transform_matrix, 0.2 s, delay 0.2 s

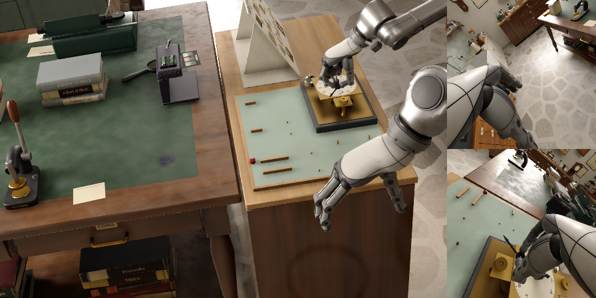R 489 -600 123, 1 1 -100, 98 -22 0, 3, tips 18 37 122, 18 65 123, 7 48 68, -11 46 61. L 633 236 435, 0 0 -100, -100 0 0, 104, tips 9 10 133, 25 -112 135, 6 -113 135, -11 -113 131. Base. Camera 830 1005 1172, 1 -80 -60, -99 9 -13
right matrix: 0.219 0.976 0.007 0.489 0.976 -0.219 0.013 -0.600 0.014 0.004 -1.000 0.123; gripper: 0.003; thumb: 0.018 0.037 0.122; index: 0.018 0.065 0.123; middle: 0.007 0.048 0.068; ring: -0.011 0.046 0.061
left matrix: -0.001 -1.000 -0.003 0.633 -1.000 0.001 0.001 0.236 -0.001 0.003 -1.000 0.435; gripper: 0.104; thumb: 0.009 0.010 0.133; index: 0.025 -0.112 0.135; middle: 0.006 -0.113 0.135; ring: -0.011 -0.113 0.131
base: 0.000 0.000 0.000

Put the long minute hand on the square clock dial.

right matrix: 0.495 0.869 0.004 0.485 0.869 -0.495 0.008 -0.624 0.009 0.000 -1.000 0.130; gripper: 0.000; thumb: 0.017 0.043 0.120; index: 0.019 0.060 0.121
left matrix: -0.001 -1.000 -0.003 0.633 -1.000 0.001 0.000 0.236 0.000 0.003 -1.000 0.435
